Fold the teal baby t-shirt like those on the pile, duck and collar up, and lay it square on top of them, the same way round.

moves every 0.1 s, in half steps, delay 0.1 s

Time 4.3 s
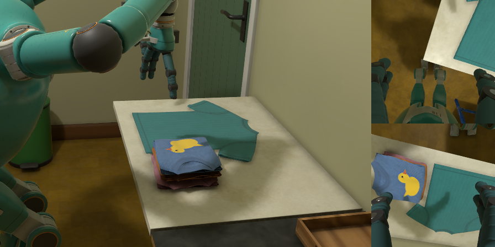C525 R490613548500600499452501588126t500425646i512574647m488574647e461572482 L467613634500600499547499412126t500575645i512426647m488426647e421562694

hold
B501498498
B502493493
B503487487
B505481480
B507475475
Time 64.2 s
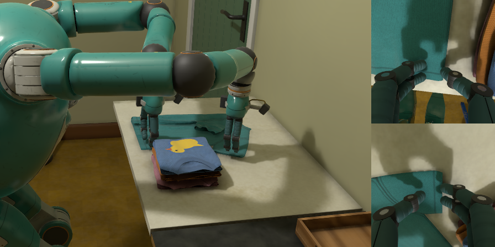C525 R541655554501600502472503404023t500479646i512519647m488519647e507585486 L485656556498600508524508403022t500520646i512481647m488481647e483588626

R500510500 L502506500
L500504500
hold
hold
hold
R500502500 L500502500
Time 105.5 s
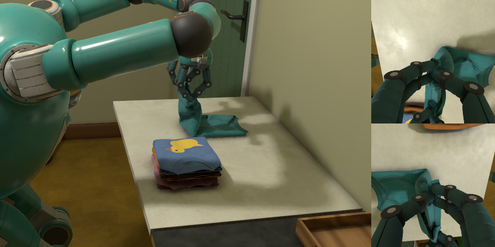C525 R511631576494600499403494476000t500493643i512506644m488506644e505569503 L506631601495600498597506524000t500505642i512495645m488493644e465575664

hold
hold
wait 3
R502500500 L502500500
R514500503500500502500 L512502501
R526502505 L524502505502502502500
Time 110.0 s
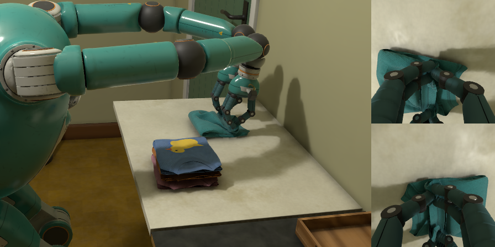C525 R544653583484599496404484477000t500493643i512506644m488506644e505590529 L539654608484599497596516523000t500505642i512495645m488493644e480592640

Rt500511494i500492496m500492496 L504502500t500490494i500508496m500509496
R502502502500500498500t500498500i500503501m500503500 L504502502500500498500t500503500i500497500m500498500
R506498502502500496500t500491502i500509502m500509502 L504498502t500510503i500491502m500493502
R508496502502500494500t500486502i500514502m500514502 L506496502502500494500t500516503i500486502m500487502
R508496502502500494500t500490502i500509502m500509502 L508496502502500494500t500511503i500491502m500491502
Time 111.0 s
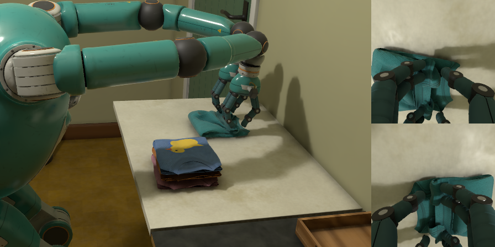C525 R546652584491600497403490477024t500479645i512520647m488520647e505588527 L542652609491600498597510523024t500521646i512480647m488480646e479590642

R498482500504500492500 L496484500502500492500
R496484500504500492500 L496484500502500492500
R496484498502500492500 L496484498502500492500
R494486498502500492500 L496486498502500492500
R492488498502500494500 L492488498502500492500
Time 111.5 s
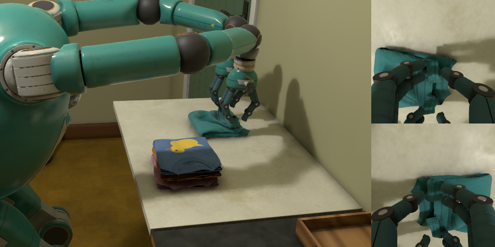C525 R546648584499600499403499476024t500479645i512520647m488520647e507583521 L541648608499600499597502523024t500521645i512480647m488480646e477587647

R490490498502500494500 L488488499502500494500
R490492498502500494500 L488490497502500494500
R492494498 L492494496502500496500
R498498498
hold
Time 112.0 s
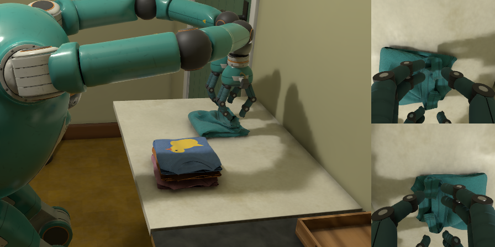C525 R544645583505600501403505476024t500479645i512520647m488520647e507580516 L539645608505600501597495523024t500521645i512480647m488480646e475584651

hold
R496500500502500492500t500497500i500503500m500503500 L498502500502500494500t500503500i500497500m500496500
R494500500503500486500t500496500i500504500m500504500 L496502498503500488500t500504500i500496500e489488517
R494500498503500484500t500495500i500506500m500506500 L494502498505500484500t500505500i500495500m500494500
R494502498505500484500t500497500i500504500m500503500 L496502498505500484500m500496500
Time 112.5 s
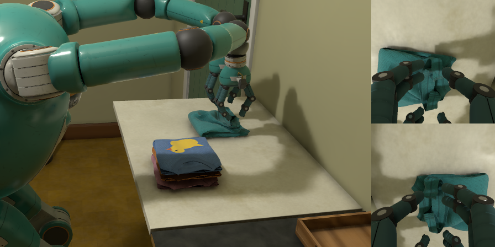C525 R543645583510599502403510477029t500476645i512522647m488522647e507579514 L538645608509600502597490523029t500524645i512478647m488478646e474583653

R496504498505500486500t500496500i500505500m500505500e499484480 L496504498503500484500t500504500i500496500m500495500
R496504498503500486500t500496500 L496502498503500484500t500504500i500496500
R496504498503500484500 L496504498503500486500
R496504500503500486500 L498506500503500486500
R498508500504500492500 L500510500
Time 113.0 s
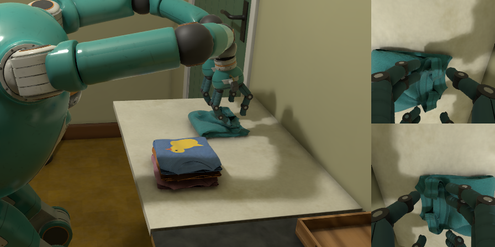C525 R542646583525597506406526477041t500471646i512528647m488528647e507575509 L538646607524597506594475523041t500529645i512472647m488472647e471582658

R500514500 L500514500
R502518500 L500518500
R502520500 L500520500
R500518500 L500518500
R500514500 L500512500
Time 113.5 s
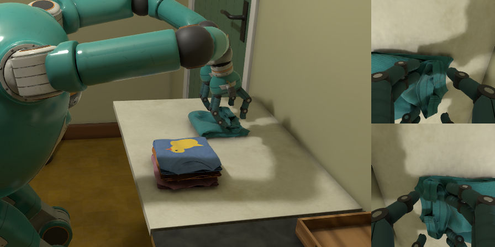C525 R542650583528596507407529478042t500470646i512528647m488529647e507577508 L538650607528596506593471522042t500530645i512471647m488471647e471584659

L502506500
R504502500 L504502500
R508500502 L508500502
R512500503 L512500503
R514498503 L514500503
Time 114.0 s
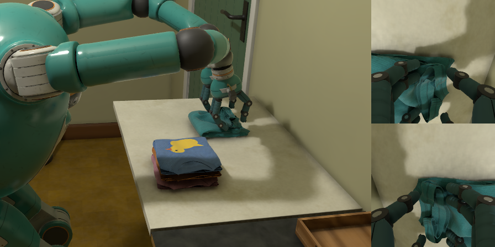C525 R543651583528596507407529478042t500470646i512529647m488529647e508578508 L539652608528596506593471522042t500530645i512471647m488471647e471585658

R514498503 L516498503
R516500505 L516498505
R518500505 L516500505
R516498503 L516500503
R514498503 L514500503
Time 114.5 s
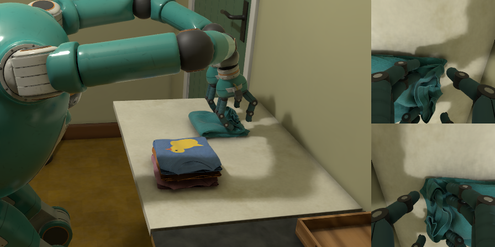C525 R548651584528596507407529478042t500470646i512529647m488529647e508579510 L543651609528596506593471522042t500530645i512471647m488471647e472585656

L508500502
R502502502
hold
hold
hold
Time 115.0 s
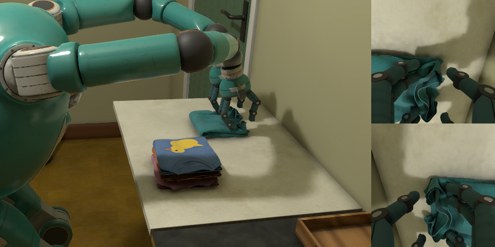C525 R549651585528596507407529478042t500470646i512529647m488529647e508580511 L545651609528596506593471522042t500530645i512471647m488471647e473586655

hold
R506498500 L506498502
R512498501 L510498502
R512498503 L512498501
R512500503498500500500 L512500501
R512500503 L512500503502498498500
R512500503 L512500503
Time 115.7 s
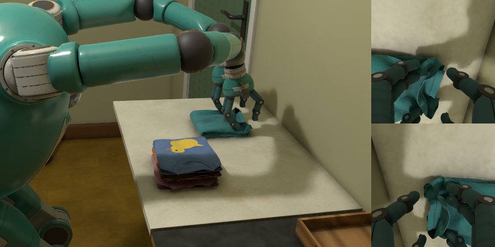C525 R552651585528596507407529477042t500470646i512529647m488529647e508581513 L547651609528596507593471522042t500530645i512471647m488471647e474586654

R512500501 L512498501
R512500501 L512498501
R512500503 L512500503
R512500503 L512502503
R512502503 L512502503
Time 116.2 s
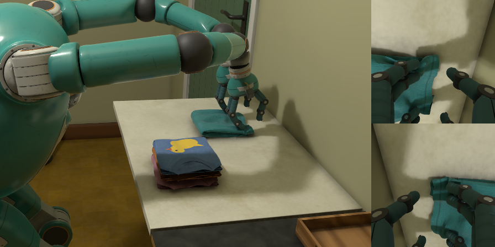C525 R555651586528596506407529477042t500470646i512529647m488529647e507582515 L551651610529596508593470523042t500530645i512471647m488471647e475586652

R512502503 L512502503
R512502503 L512502503
R512502501 L510502504
R510502502 L508504502
R508504502 L508506502
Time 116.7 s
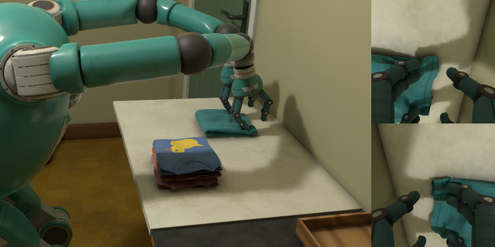C525 R559651586528596506407529477042t500470646i512529647m488529647e507583518 L554651611529596507593470523042t500530645i512471647m488471647e476587650

R506506502 L508508502
R504508502 L506508502
R504510502 L504508502
R502510500 L502508500
R502510500 L502508500
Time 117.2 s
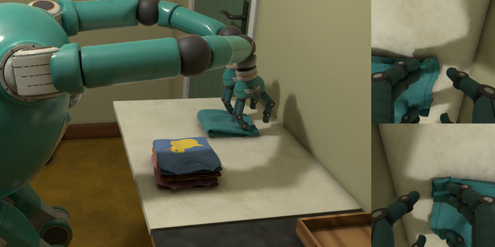C525 R560653587528596506407529477042t500470646i512529647m488529647e507585519 L556653611529596508593470523042t500530645i512471647m488471647e477589649

R502508500 L500508500
Ri500501500 L500506500
R500502500
Lm500499500
hold
R500500500i500501500
R500494500 L500494500498500502500
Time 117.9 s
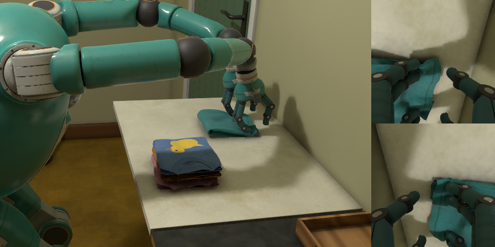C525 R561655587528596506407529477041t500470646i512528647m488529647e507586519 L556655611529595508593470523042t500530645i512471647m488471646e477590648

R500488500500500502500i500502500 L500488500498500504500
R498484500500500504500 L500484500498502504500
R498484500498500504500i500501500 L498484498498502504500
R498484500498500504500 L496484498498500504500
R496484500500500506500i500499500 L496484498498500506500
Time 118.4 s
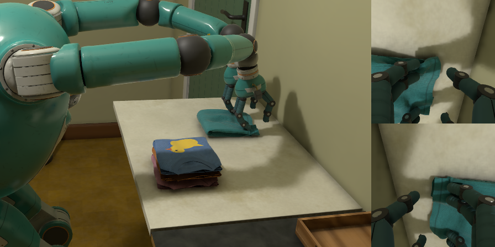C525 R560652587526596506406527477042t500470646i512530647m488529647e507585520 L555652611526596506594474522042t500530645i512471647m488471646e477588648

R494484498500500508500 L494484498498500508500
R492484498498500508500 L492484496498500508500m500501500
R486484499496500508500 L488484497498500508500
R482484499496500508500t500501500m500499500 L482484499498500508500t500499500i500501500m500500501
R480484495498500508500i500499500 L478484497498500508500m500501500
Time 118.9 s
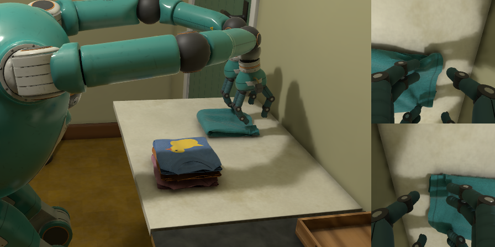C525 R558647586519598505405520477042t500470646i512529647m488529647e507583521 L553647610519598504595480523042t500530645i512471647m488471646e477587646

R476484493498500510500 L474484495496500510500
R470484491496500510500t500501500i500499500 L470484493496500510500t500499500
R466486494496500508500m500499500 L466484494498500508500i500501500
R464484492498500508500t500504499i500497499m500496499 L462484492498500508500t500496499i500504499m500503500
R459484490498500510500t500501500i500499500m500499500 L457484490498500510500t500498500i500502500m500502500
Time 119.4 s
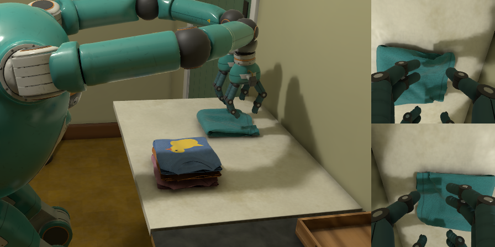C525 R550643585511599502403512477040t500471646i512528647m488528647e507580519 L545643609511599502597489523040t500529645i512472647m488472646e476584649

R455484490498500510500t500504499i500497499m500497499 L456484492498500510500t500496499i500503499m500503499
R453486490498500510500t500501500i500498500m500499500 L453486490496500510500t500499500i500501500m500501500e487482519
R451486488496500510500t500503500m500497500e499480482 L451486490496500508500t500498500i500503500m500502500e489482521
R453486488496500508500t500500501m500500501 L451486490498500508500t500501500i500499500m500499500
R472490493 L470490495498500506500i500499500m500500501
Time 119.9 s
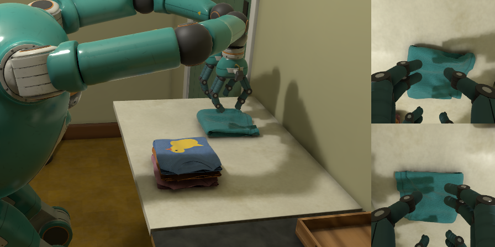C525 R538639582503600501403503476033t500475645i512525646m488525646e507576513 L532639607503600500597497523033t500525645i512475646m488475646e473580655

R490498498m500501500 Li500499500
R500500500500500502500t500499500
Lt500500501
R498502500t500501500i500501501m500499500 L498502498t500501500m500501499
R490510500500502498500i500499501 L494510498502502498500t500497500i500503500m500504499
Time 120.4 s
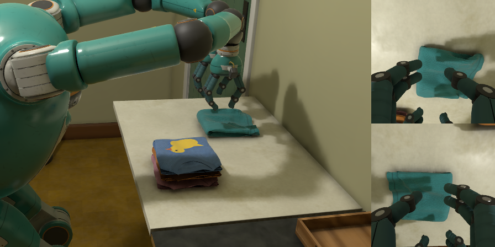C525 R534638581501600500403501477034t500474646i512525646m488525647e507574511 L529638606500600499597500523035t500526645i512475646m488475647e472579656

R482520499502504496500t500502500i500498500m500498500 L488518499502504496500t500498500i500502500m500502500
R478522497502504496500t500504499i500497499m500497499 L486522497502504496500t500495499i500503499m500504499
R480522497502504496500t500501500i500499500m500499500 L486522497502504494500t500499500i500501500m500501500
R482522497502504496500t500504499i500497499m500497499 L486520497500504494500t500497499i500503499m500503499
R482522497502504496500t500499500i500501500m500501500 L488520499500504496500t500500501i500501501m500500501
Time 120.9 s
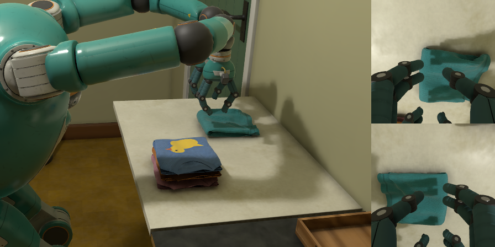C525 R530642581504600501402504479029t500477645i512523646m488523646e507575509 L526642605504600501598496520028t500523645i512477646m488478646e471581658

R484518499502506496500t500503500i500498500m500498500 L490520498502504496500t500497500i500501500m500502500
R488518499500506496500t500499501i500499501m500500501 L492518498502504494500t500501501i500499501m500499501
R492518500500504494500t500499500 L494518498502504494500
R494518500502504496500 L496518500502504496500m500499500
R498516498502502498500 L498516500500504498500
